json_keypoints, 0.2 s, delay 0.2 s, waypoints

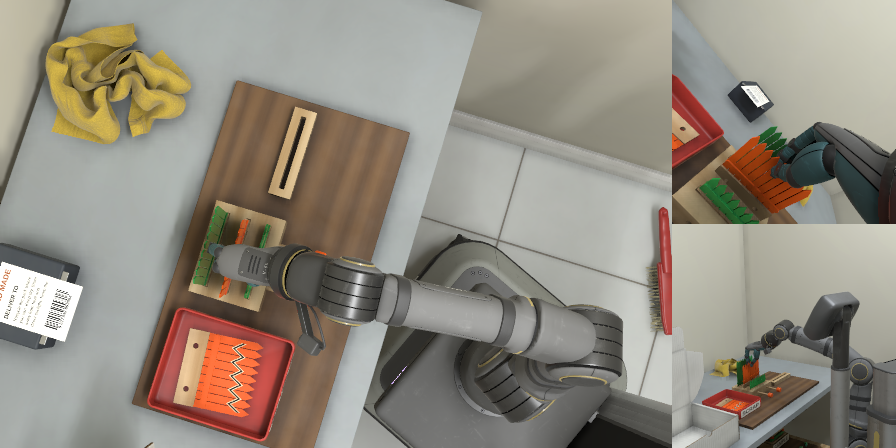R 472 136 134, 28 5 -96, 87 42 27, 0, tips 13 36 104, 17 45 106, 4 46 105. Camera 334 93 1268, 6 -7 -100, -76 -65 0
{"arm": {"points": [439.3, 130.3, 249.1, 463.7, 132.0, 131.2, 481.1, 140.3, 136.6], "thumb": [12.7, 36.4, 104.0], "index": [17.5, 45.1, 105.5], "middle": [3.9, 45.6, 105.0]}}

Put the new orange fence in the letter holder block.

{"arm": {"points": [449.2, 125.2, 241.7, 470.6, 130.1, 123.3, 488.1, 138.4, 128.5], "thumb": [18.5, 72.6, 79.9], "index": [15.5, 18.0, 88.6], "middle": [4.2, 30.9, 96.8]}}
